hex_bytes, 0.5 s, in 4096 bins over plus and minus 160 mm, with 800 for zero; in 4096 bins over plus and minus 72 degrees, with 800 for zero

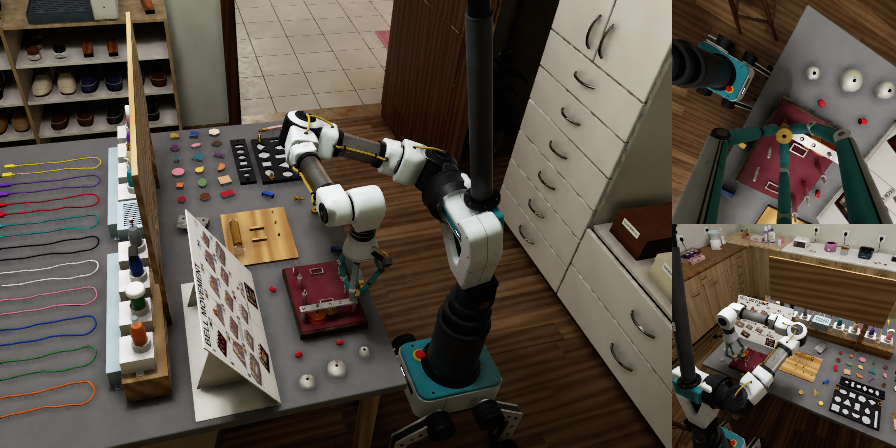R 113 1129 995, 0 100 -1, -96 0 -26, 18, tips 0 -15 199, 13 8 199, -14 8 199. Base. Camera 1228, 4 67 74, 100 -6 0

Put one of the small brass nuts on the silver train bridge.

7FE7FB88D800800800FB3800800800800800800800800800800800800
